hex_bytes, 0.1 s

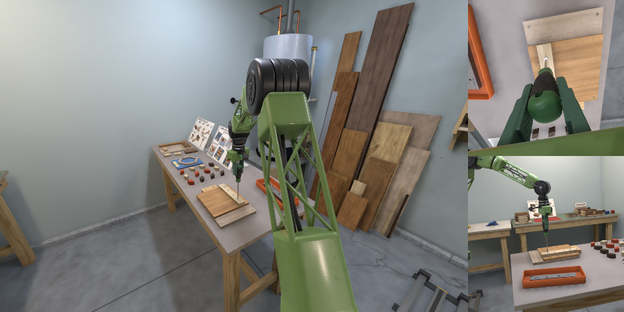R 22 462 872, 0 100 0, -78 0 -62, 33. Base. Camera 670, 0 38 92, 100 0 0

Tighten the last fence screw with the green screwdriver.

7FB7FD80B7FE803618C79800800800
